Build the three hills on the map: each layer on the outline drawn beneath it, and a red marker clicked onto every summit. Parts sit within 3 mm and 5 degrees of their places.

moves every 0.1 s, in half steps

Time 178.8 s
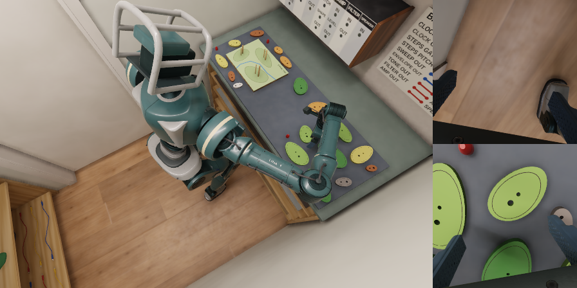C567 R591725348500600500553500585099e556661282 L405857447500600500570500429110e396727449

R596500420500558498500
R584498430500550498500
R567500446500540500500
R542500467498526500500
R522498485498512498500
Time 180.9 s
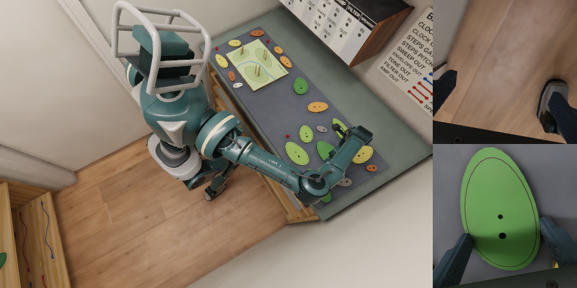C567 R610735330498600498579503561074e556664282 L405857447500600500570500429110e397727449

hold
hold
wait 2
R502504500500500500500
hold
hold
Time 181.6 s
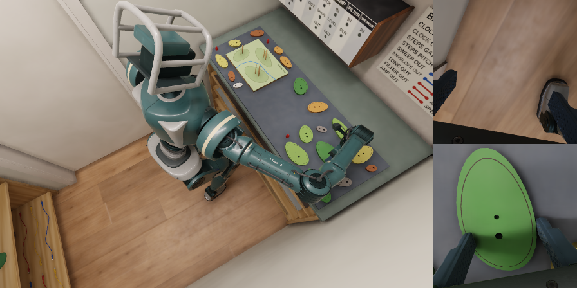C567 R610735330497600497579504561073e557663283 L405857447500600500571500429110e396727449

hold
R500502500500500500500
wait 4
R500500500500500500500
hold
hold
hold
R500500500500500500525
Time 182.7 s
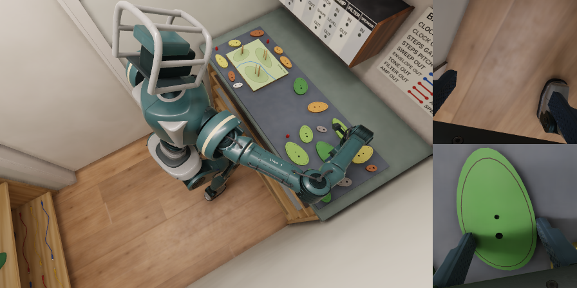C567 R610735330497600497579504561073e557663283 L405857447500600500571500429110e396727449

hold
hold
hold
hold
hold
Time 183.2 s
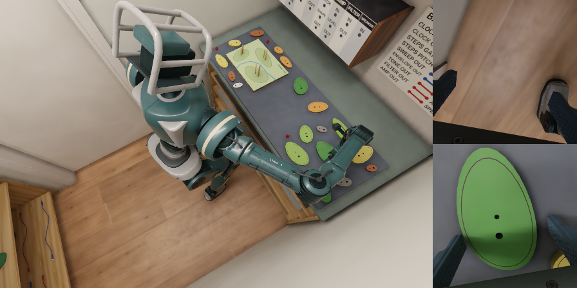C567 R610735330497600497579504561098e557663283 L405857447500600500571500429110e396727449

R502502500502500498500
R504506499505500495500
R504502497505502493500
R505488497
R502468500504500497500
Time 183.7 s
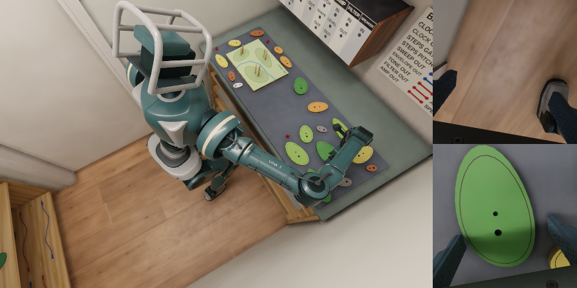C567 R611733330501600500580500560098e555664281 L405857447500600500570500429110e396727449

R500460500
R500466500502500498500
R500480500
R500490500
hold
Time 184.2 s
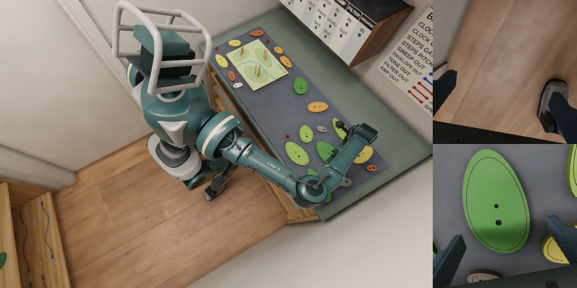C567 R610727330502600501580498560098e554663279 L405857447500600500571500429110e396727449

hold
R498504500
R496510503
R493522504498498502500
R489532504496498503500
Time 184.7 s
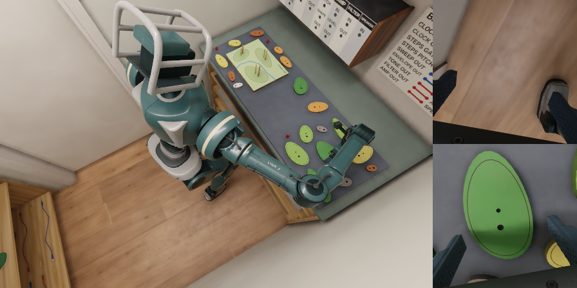C567 R609730330501600500579499561098e554664279 L405857447500600500571500429110e396727449

R490536502498498502500
R492536502
R496526501
R500514500498500500500
hold
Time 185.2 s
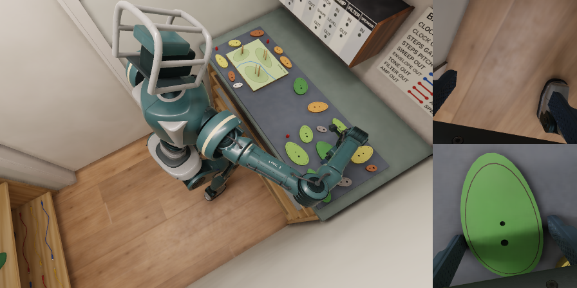C567 R608737331500600499579501561098e555664280 L405857447500600500571500429110e396727449

R500502500500500500500
R500500500500500500475
hold
hold
hold
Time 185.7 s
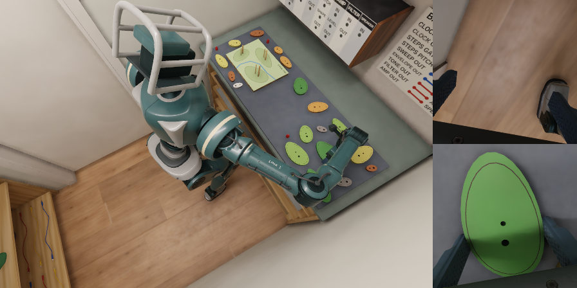C567 R608737331500600499579501561084e555664281 L405857447500600500571500429110e396727449

hold
hold
R500496500
R498492500
R495480505
R488466513
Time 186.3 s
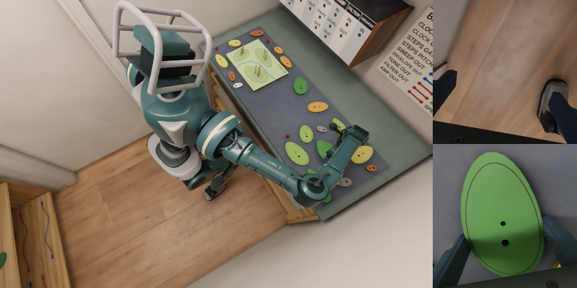C567 R607734331500600499579501561084e555664280 L405857447500600500571500429110e396727449

R470454533500498500500
R449446553
R429442575500496500500
R418442590
R411444595500496502500e519474535
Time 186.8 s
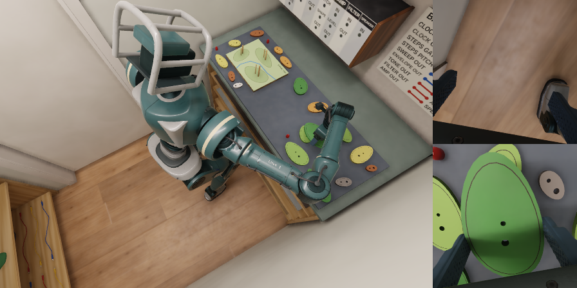C567 R590719350501600499577500563084e556662282 L405857447500600500571500429110e396727449

R407446598500494502500
R407458598
R408474600500496500500
R408486600500494500500
R407494598e527474593
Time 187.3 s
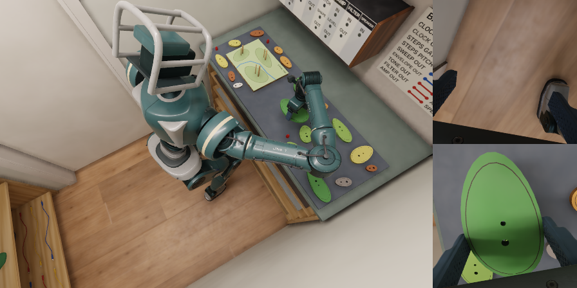C567 R565711377502600499574500567084e564654300 L405857447500600500571500429110e396727449

R407498598500496502500e520470602
R408500600502496502500e514474609
R408500600502496502500e505480617
R408500600500494502500e494482626
R410500600e484484624
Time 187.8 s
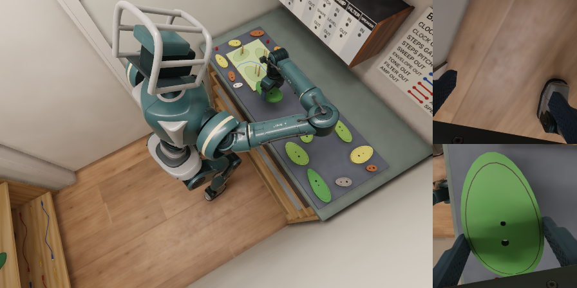C567 R540711404501600499571501570084e567648331 L405857447500600500571500429110e396727449

R410500600502496500500e472488624
R409500598502496500500e461492622
R411500595502496500500
R423500583502496500500
R440500565502496502500
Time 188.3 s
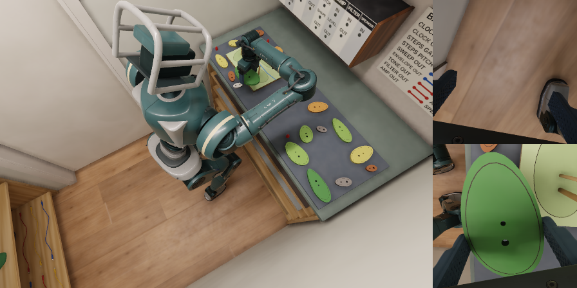C567 R517711428501600499569500572084e556646363 L405857447500600500571500429110e396727449

R464498542
R484498522
R496500509500500500500
hold
hold
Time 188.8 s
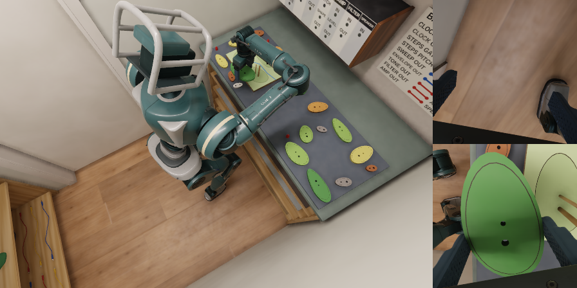C567 R513711433501600499569500573084e552647369 L405857447500600500571500429110e396727449

hold
hold
R504496501
R509492506
R524488520500498500500
R541488533500496500500
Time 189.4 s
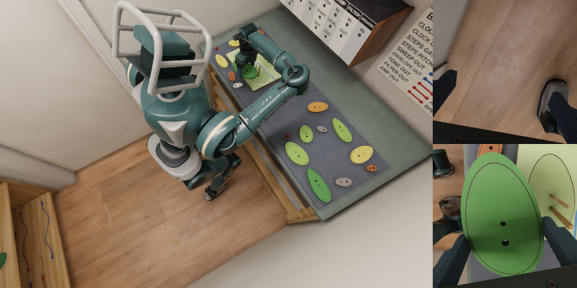C567 R517709436501600499568500574084e552646370 L405857447500600500571500429110e396727449

R555496542500496500500
R563502549
R558510546502496500500
R548518535
R531516522
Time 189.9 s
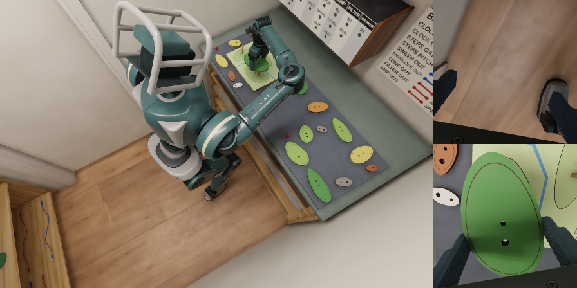C567 R532712447501600500566500575084e550651374 L405857447500600500571500429110e396727449

R515510511
R505504505
hold
R500500500
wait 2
R500502500
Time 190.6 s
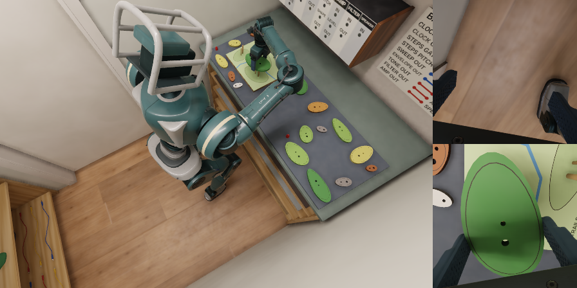C567 R533713448501600500566499575084e549652375 L405857447500600500571500429110e396727449

R500502500498498500500
R500504500
R500506500
R500508500
R500506500
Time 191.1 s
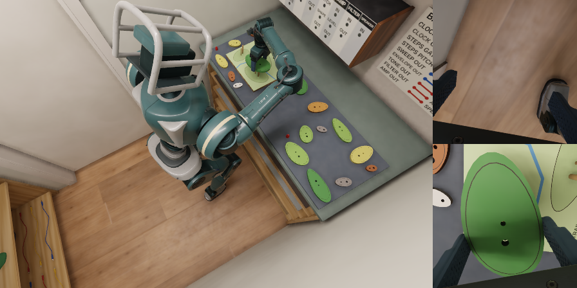C567 R533714448501600499565500576084e549653375 L405857447500600500571500429110e396727449

R500508500
R500510500
R500510500
R500510500
R500510500
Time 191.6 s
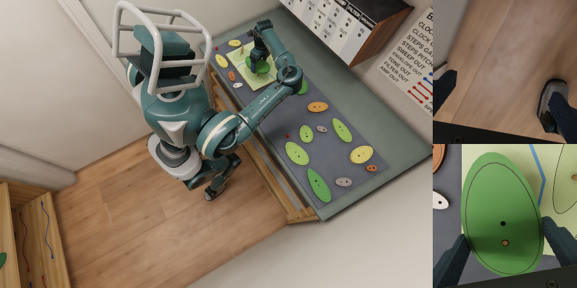C567 R533717448501600499565500576084e549654375 L405857447500600500571500429110e396727449

R500510500
R500510500
R500510500
R500510500
R500512500
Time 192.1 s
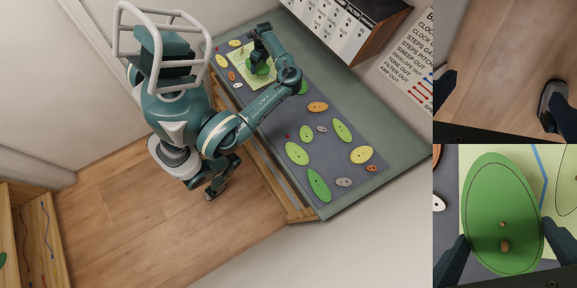C567 R533720448501600499565500576084e549655375 L405857447500600500571500429110e396727449

R500512500
R500510500
R500510500
R500510500
R500510500
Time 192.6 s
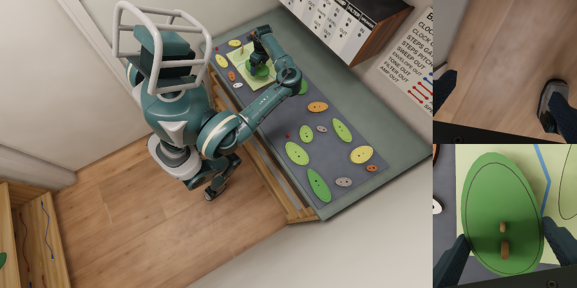C567 R533723448501600499565500576084e549657375 L405857447500600500571500429110e396727449

R500510500
R500510500
R500510500
R500510500
R500510500
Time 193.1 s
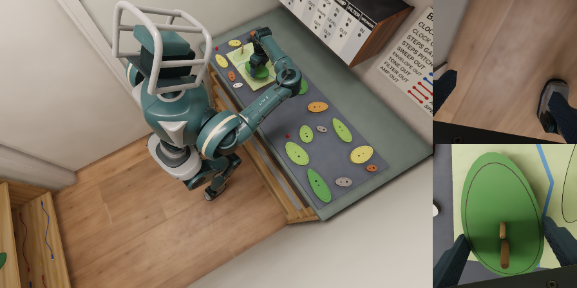C567 R533726448501600499565500576084e549658376 L405857447500600500571500429110e396727449

R500510500
R500510500
R500510500
R500510500
R500510500
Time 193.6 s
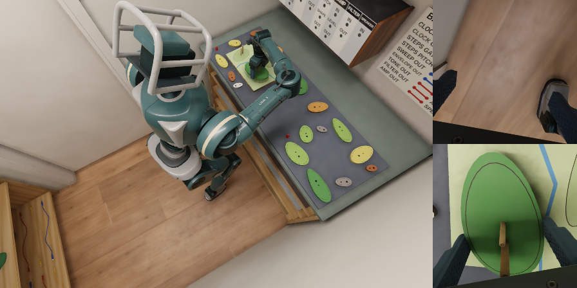C567 R533729448501600499565500576084e549660376 L405857447500600500571500429110e396727449

R500510500
R500510500
R500512500
R500512500
R500510502
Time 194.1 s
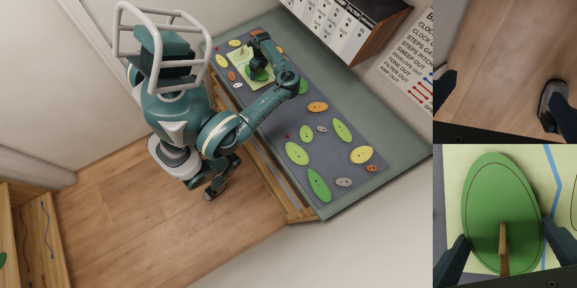C567 R533732448501600499565500576084e549662376 L405857447500600500571500429110e396727449

R500508502
R500508500
R500506500
hold
hold
R500500500500502500510
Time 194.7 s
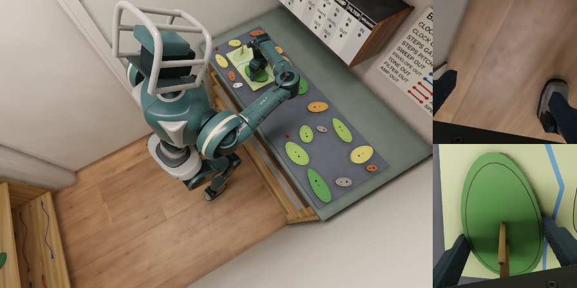C567 R533733448501600499565500576084e549663376 L405857447500600500571500429110e396727449

R500500500500502500509
hold
hold
hold
hold
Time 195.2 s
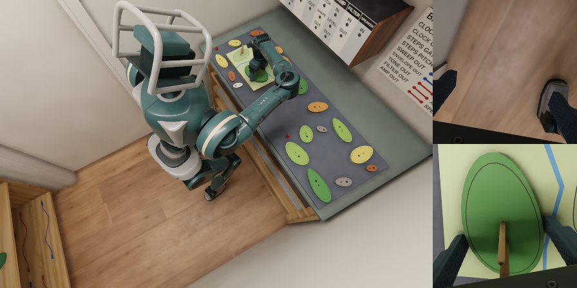C567 R533733448501600499566500576093e549663376 L405857447500600500571500429110e396727449

hold
R500496500
R500488500e500484498
R501474496e503478495
R505464487
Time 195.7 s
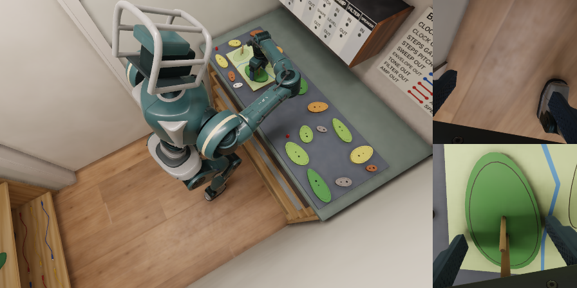C567 R533729447501600499566500576093e549660376 L405857447500600500571500429110e396727449

R513468461500502500500
R522476435500504500500
R531486408500506500500
R537496391500506500497
R541500380500508500500
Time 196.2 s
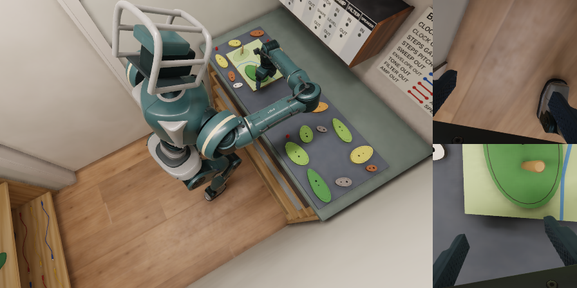C567 R540725424501600500569499573090e561655357 L405857447500600500571500429110e397727449

R542502375498508500500
R542502375498508500500e529494380
R542502375498508500500e519496372
R540500374498506500500e508502368
R542500375498506500500e496510368
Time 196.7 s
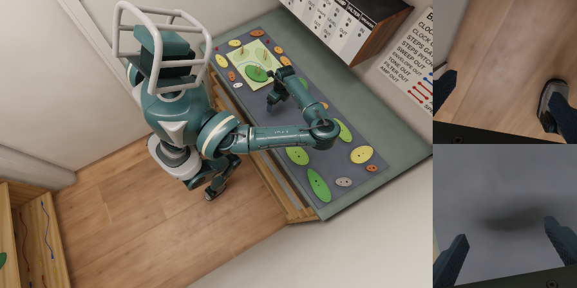C567 R551724391501600500574499568090e568654322 L405857447500600500571500429110e396727449

R542502375498508500500e483514365
R542502373498508500500
R542502375498508500500
R542502375498508500500
R542502375498508500500
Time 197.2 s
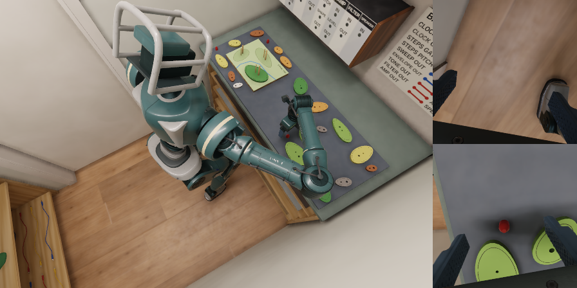C567 R562725357500600500579500562090e558661285 L405857447500600500570500429110e396727450

R539500380500506500500
R535500397500506500500
R528502417
R518502447498502500500
R509500476498502500500
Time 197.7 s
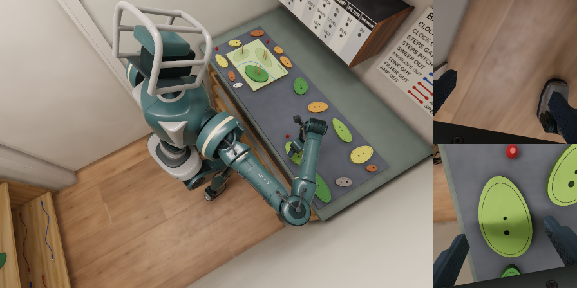C567 R569725335500600500581500559090e541669266 L405857447500600500571500429110e396727450

R504500491
hold
hold
hold
R503504495
R506512491
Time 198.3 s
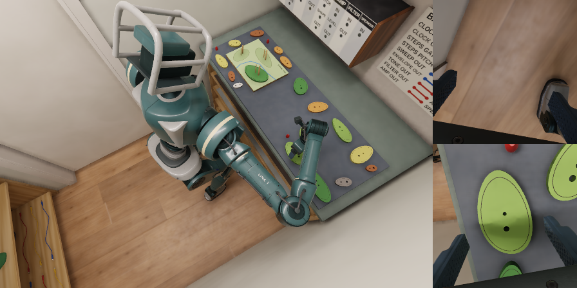C567 R570725334500600500581500559090e541669265 L405857447500600500571500429110e396727450

R506526491
R505540493
R503546495
R502544498
R500530500
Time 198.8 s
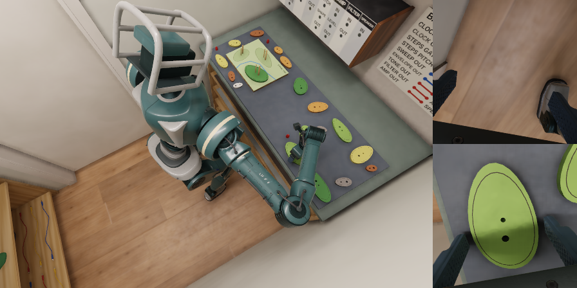C567 R571736332500600499581501559090e541668265 L405857447500600500571500429110e396727450

R500516502
R500506502
hold
hold
R500500500500500500474
hold
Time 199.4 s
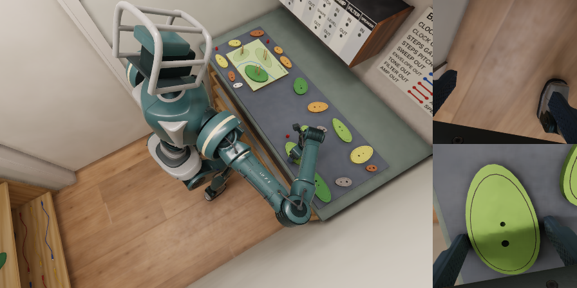C567 R571737333500600500581500559089e541668265 L405857447500600500571500429110e396727450

hold
hold
hold
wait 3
R500496500
R500490500
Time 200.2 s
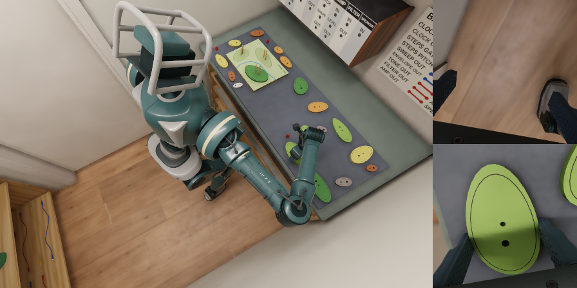C567 R571737333500600500581500559075e541668265 L405857447500600500571500429110e396727450

R497474505
R495456515500498500500
R485440540
R479430567500496500500
R470424594498494500500
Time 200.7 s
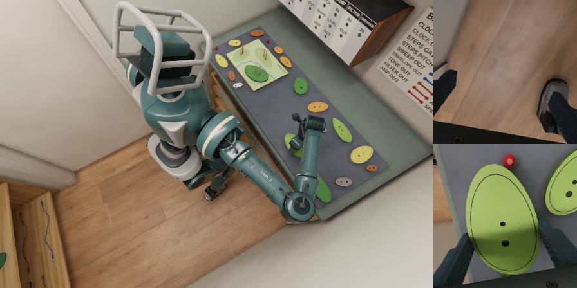C567 R568724341500600500580500560075e546666270 L405857447500600500571500429110e396727450

R462426614500494500500e573452589 Le500500498
R457438623500494500500
R459450622500494500500
R457472623500494500500
R458486627502494500500
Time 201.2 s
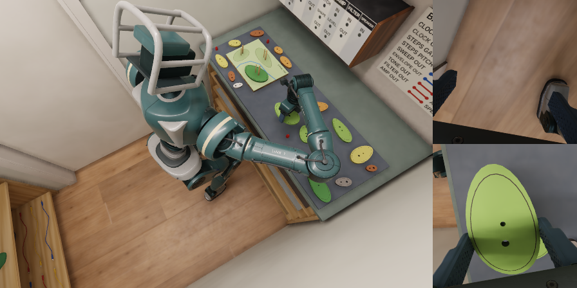C567 R557709374501600498576500564075e563652299 L405857447500600500571500429110e396727449

R458496627502494502500e523466634
R458500625502494502500e510472633
R458500625502494500500e499482629
R458500627502492500500e487490631
R460502626502492500500e476496627
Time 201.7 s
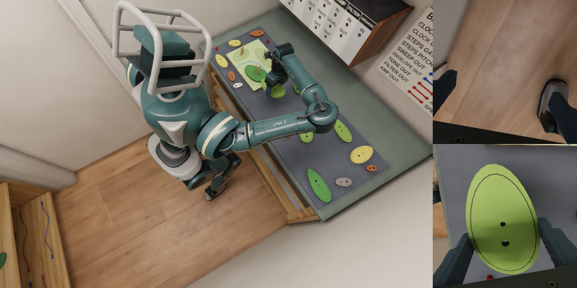C567 R546708408501600498572501569075e565646337 L405857447500600500571500429110e396727449

R460502626502494500500e465500623
R460500624502494500500e454504619
R463502620502494500500e447508611
R467510602502494500500
R476516582
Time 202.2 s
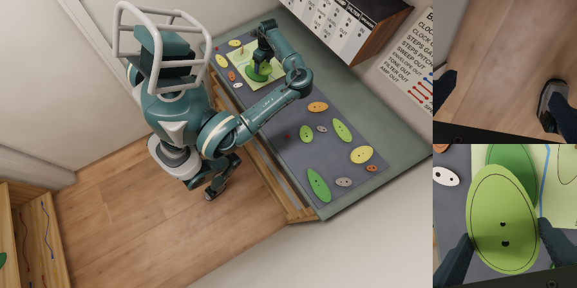C567 R534709440501600498568501573075e553647369 L405857447500600500571500429110e396727450

R488518551504498499500
R497514527
R502510510
hold
R502500500
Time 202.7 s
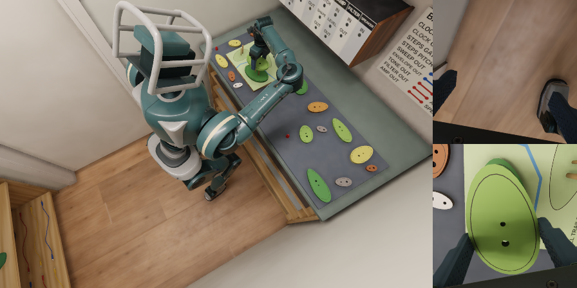C567 R532713448501600500567499574075e548650375 L405857447500600500571500429110e396727449

hold
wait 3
R502504500
R502506500
R500506500
R500506500500498500500
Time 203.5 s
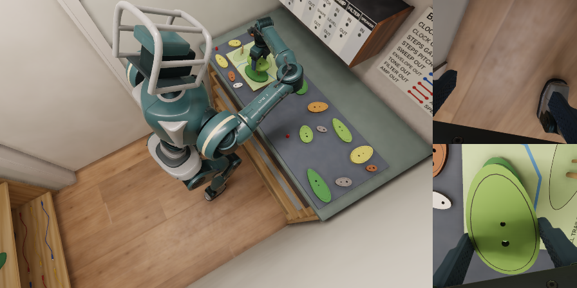C567 R533713448501600500567499574075e549650375 L405857447500600500571500429110e396727449

R500508500
R500508500
R500510500
R500510500
R500510500
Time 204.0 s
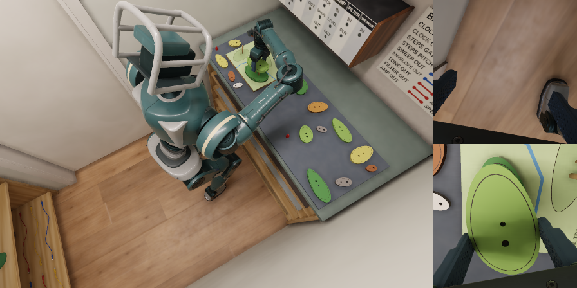C567 R533716448501600500567500574075e549652375 L405857447500600500571500429110e396727449

R500510500
R500512500
R500510500
R500510500
R500510500
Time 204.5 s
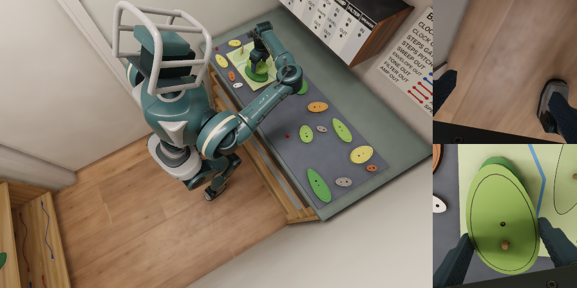C567 R533719448501600500567499574075e549653375 L405857447500600500571500429110e396727449

R500510500
R500510500
R500512500
R500512500
R500510500
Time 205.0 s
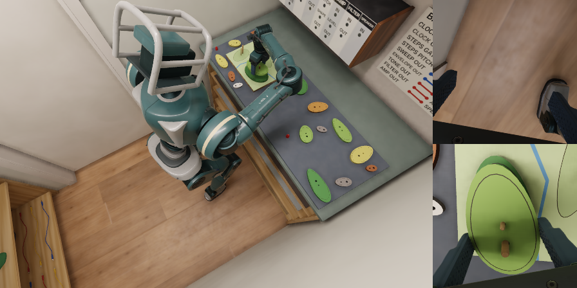C567 R533722448501600500567500574075e549655375 L405857447500600500571500429110e396727449

R500508500
R500510500
R500510502
R500510502
R500510500
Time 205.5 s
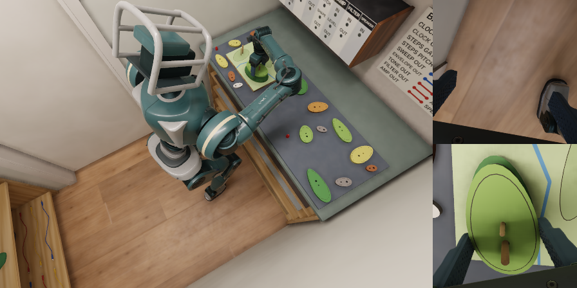C567 R533724448501600500567500574075e549656376 L405857447500600500571500429110e396727449

R500512500
R500512500
R500510500
R500510500
R500510500
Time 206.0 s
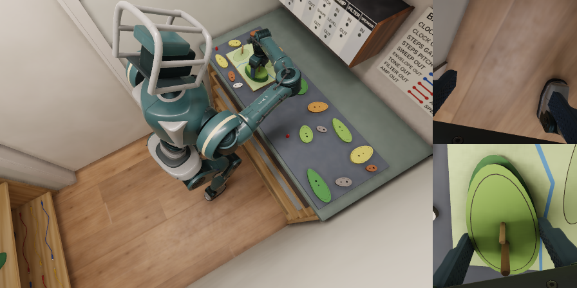C567 R533728448501600500567500574075e549658376 L405857447500600500571500429110e396727449

R500510500
R500510500
R500512500
R500512500
R500508500
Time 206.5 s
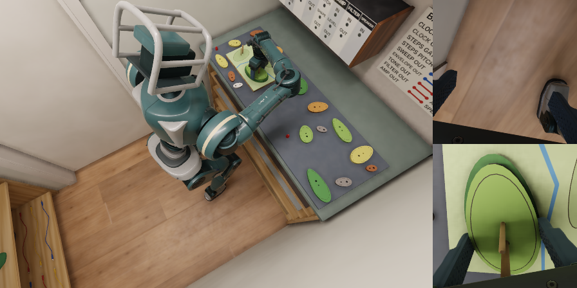C567 R533731448501600500567500575075e549660376 L405857447500600500571500429110e396727449

hold
hold
R500500500500500500510
R500500500500500500509
hold
